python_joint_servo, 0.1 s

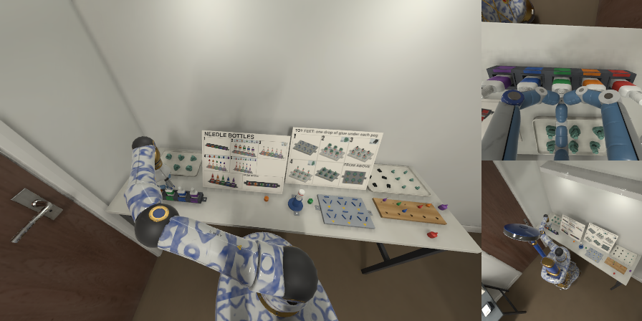R joints -70 74 -77 62 70 87 -33, 511 390 868, -2 0 -100, 72 70 -1, 9, tips 0 -12 132, 11 5 132, -11 6 132. Torso joints 483. Base. Camera 18 135 1508, 67 -14 -73, -20 -98 0
arm.servo_j([-1.225, 1.294, -1.339, 1.079, 1.221, 1.520, -0.583])
arm.gripper.move(0.009)
arm.move_thumb(0.000, -0.012, 0.132)
arm.move_index(0.011, 0.005, 0.132)
arm.move_middle(-0.011, 0.006, 0.132)
torso.move(0.483)
base.move(0.000, 0.000, 0.000)

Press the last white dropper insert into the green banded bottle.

arm.servo_j([-1.223, 1.302, -1.331, 1.078, 1.224, 1.511, -0.583])
arm.gripper.move(0.000)
arm.move_thumb(0.000, 0.007, 0.116)
arm.move_index(-0.013, -0.009, 0.108)
arm.move_middle(0.013, -0.008, 0.107)
